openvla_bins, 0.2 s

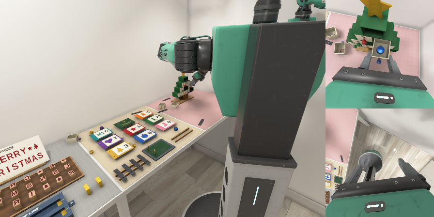R 725 -358 937, 5 90 43, 98 4 -20, 110. L 248 -206 1414, -38 55 75, 72 -34 61, 47. Base. Camera 1366, -6 -90 -43

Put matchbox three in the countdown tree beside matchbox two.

128 128 128 128 128 128 255 127 128 128 128 128 128 101 128 128 128
